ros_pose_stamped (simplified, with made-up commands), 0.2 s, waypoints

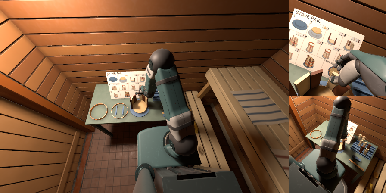R 539 179 961, 7 36 -93, 99 -15 1, 29, tips 15 25 125, 24 68 125, 6 69 125. Base. Head -4 58. Camera 9 168 1744, 53 -4 -85, -7 -100 0
pose: {position: {x: 0.5387, y: 0.1787, z: 0.9605}, orientation: {x: -0.745, y: -0.640, z: -0.148, w: 0.118}}
gripper: {position: 0.0288}
thumb: {thumb_x: 0.0151, thumb_y: 0.0249, thumb_z: 0.1246}
index: {index_x: 0.0241, index_y: 0.0684, index_z: 0.1253}
middle: {middle_x: 0.0063, middle_y: 0.0691, middle_z: 0.1255}
base: {forward: 0.0000, left: 0.0000, turn_left: 0.000}
head: {pan: -0.067, tilt: 1.011}

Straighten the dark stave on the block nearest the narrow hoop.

pose: {position: {x: 0.5373, y: 0.1911, z: 0.9781}, orientation: {x: -0.716, y: -0.680, z: -0.127, w: 0.097}}
gripper: {position: 0.0293}
thumb: {thumb_x: 0.0151, thumb_y: 0.0246, thumb_z: 0.1246}
index: {index_x: 0.0240, index_y: 0.0684, index_z: 0.1253}
middle: {middle_x: 0.0063, middle_y: 0.0693, middle_z: 0.1255}
